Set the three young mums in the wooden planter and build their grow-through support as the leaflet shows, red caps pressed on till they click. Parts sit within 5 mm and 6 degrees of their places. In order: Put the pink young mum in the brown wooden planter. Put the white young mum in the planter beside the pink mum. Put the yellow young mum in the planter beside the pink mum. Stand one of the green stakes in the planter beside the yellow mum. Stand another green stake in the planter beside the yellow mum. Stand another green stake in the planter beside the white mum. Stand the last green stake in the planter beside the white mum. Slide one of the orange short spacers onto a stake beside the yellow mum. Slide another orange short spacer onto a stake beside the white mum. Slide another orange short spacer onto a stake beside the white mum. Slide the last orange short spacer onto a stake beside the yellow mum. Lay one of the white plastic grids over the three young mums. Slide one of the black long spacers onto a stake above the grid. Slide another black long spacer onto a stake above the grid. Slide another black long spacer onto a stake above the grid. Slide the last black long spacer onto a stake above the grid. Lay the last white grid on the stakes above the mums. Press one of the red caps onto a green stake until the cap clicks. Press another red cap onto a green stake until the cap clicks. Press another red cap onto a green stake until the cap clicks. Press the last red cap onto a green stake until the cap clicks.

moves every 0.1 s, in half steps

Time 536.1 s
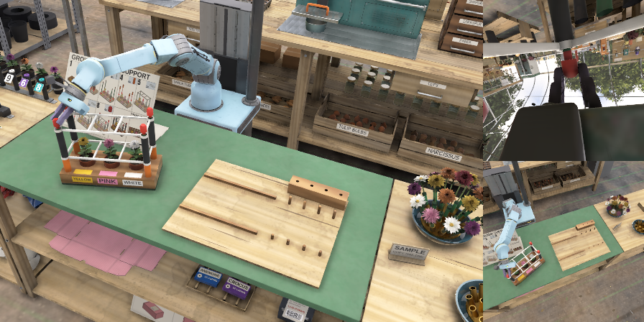C539 R361703545449552432580500440020e451677629

hold
hold
R500510498
R500504498
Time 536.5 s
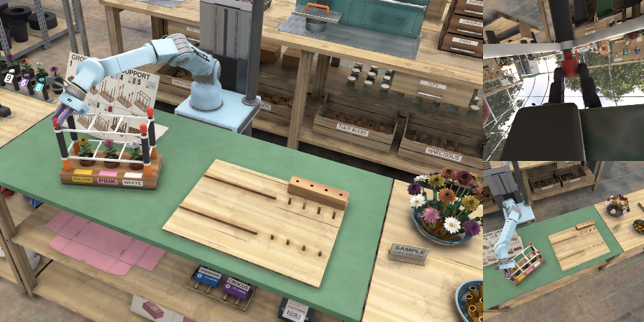C539 R360703545449553432580500440020e451677630

R500502498
R500502500500500498510
hold
R500500500
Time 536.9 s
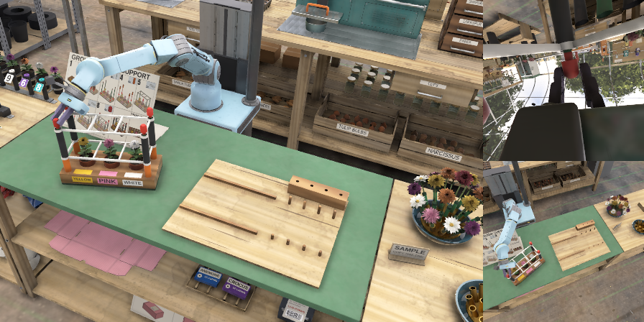C539 R360704545449554433580500440028e451677629

hold
R502498502
R502496509
R506488518
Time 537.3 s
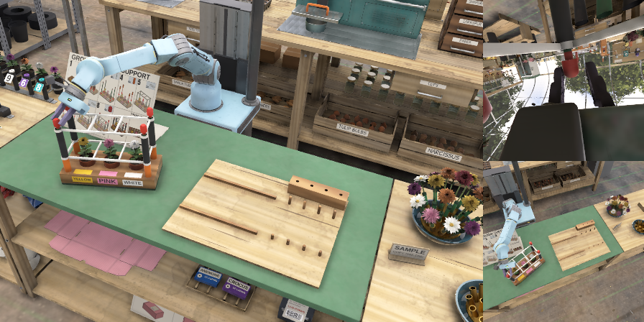C539 R361703546449554433580500440031e452676630

R518476531
R531464542
R536446549
R534434551
